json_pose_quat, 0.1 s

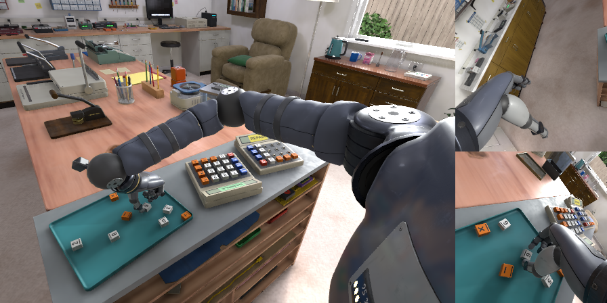R 545 -320 26, 0 0 -100, -16 -99 0, 14, tips 15 27 124, 15 68 125, 6 44 74, -10 40 66, -21 39 59. L 504 197 294, 0 0 -100, -100 0 0, 96, tips 15 12 123, 21 -106 124, 4 -106 125, -13 -107 122, -28 -104 102. Base. Camera 255 123 534, 13 -83 -55, -98 -19 6
{"right": {"position": [0.545, -0.320, 0.026], "rotation": [0.001, 0.997, -0.079, -0.001], "gripper": 0.014, "thumb": [0.015, 0.027, 0.124], "index": [0.015, 0.068, 0.125], "middle": [0.006, 0.044, 0.074], "ring": [-0.010, 0.040, 0.066], "little": [-0.021, 0.039, 0.059]}, "left": {"position": [0.504, 0.197, 0.294], "rotation": [0.000, 0.707, -0.707, 0.000], "gripper": 0.096, "thumb": [0.015, 0.012, 0.123], "index": [0.021, -0.106, 0.124], "middle": [0.004, -0.106, 0.125], "ring": [-0.013, -0.107, 0.122], "little": [-0.028, -0.104, 0.102]}, "base": [0.000, 0.000, 0.000]}

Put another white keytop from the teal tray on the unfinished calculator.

{"right": {"position": [0.545, -0.320, 0.021], "rotation": [0.001, 0.997, -0.079, 0.000], "gripper": 0.009, "thumb": [0.015, 0.031, 0.124], "index": [0.015, 0.064, 0.125], "ring": [-0.010, 0.040, 0.067]}, "left": {"position": [0.503, 0.197, 0.294]}}
